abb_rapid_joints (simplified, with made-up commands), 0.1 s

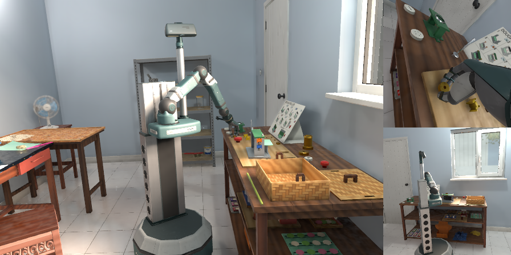R joints -98 48 103 -7 0, -35 591 34, 0 0 -100, -13 99 0, 22, tips 15 27 124, 24 63 126, 6 65 125. Torso joints 608. Base. Camera 1685 -710 543, -86 47 -20, 48 87 -5
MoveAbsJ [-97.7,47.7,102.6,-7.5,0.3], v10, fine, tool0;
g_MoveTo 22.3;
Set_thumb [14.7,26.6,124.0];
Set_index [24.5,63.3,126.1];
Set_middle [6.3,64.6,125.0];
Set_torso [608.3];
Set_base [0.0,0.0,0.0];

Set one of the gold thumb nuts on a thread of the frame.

MoveAbsJ [-97.2,44.5,103.6,-5.2,0.1], v150, fine, tool0;
g_MoveTo 7.5;
Set_thumb [15.8,36.3,121.7];
Set_index [23.3,56.7,124.4];
Set_middle [6.2,61.1,123.6];
